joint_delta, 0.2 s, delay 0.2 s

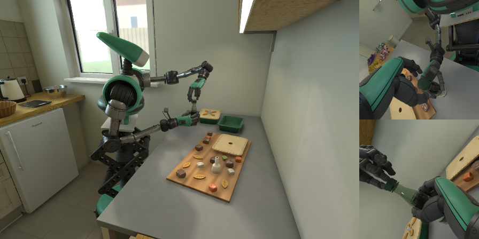R joints -17 0 -22 126 -86 -10 169, 466 -37 142, 68 71 19, 72 -70 5, 30, tips 15 26 124, 20 72 125, 4 71 124, -13 70 121, -28 73 109. L joints 99 11 -70 65 120 -101 -74, 461 -45 238, 0 0 -100, 74 67 0, 51, tips 15 -14 124, 24 -80 125, 6 -80 125, -10 -40 66, -21 -39 60. Torso joints 240. Base. Camera 255 -1169 540, 9 93 -36, 100 -10 0

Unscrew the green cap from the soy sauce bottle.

R500501499502508499491485t502527491i500481495m501496498r500496499l501498500 L492512481515504519491487t500494500i500508500m500508500r500500500l501500500 B500500500
